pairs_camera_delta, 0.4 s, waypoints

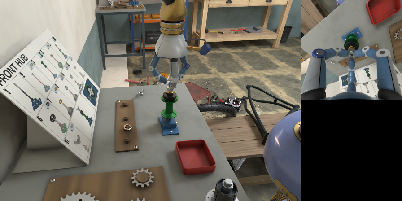R 57 -48 636, 2 85 53, -81 32 -49, 18, tips 0 -17 132, 14 8 132, -15 8 132. Base. Camera 451, -1 -85 -53

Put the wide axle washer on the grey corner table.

position x=+5 y=-54 z=+42 rotation rx=+0.3 ry=+22.0 rz=+13.8 grip=-15 thumb thumb_x=+0 thumb_y=+2 thumb_z=-2 index index_x=-5 index_y=-2 index_z=-3 middle middle_x=+5 middle_y=-2 middle_z=-3 | base forward=+0 left=+0 turn_left=+0.0
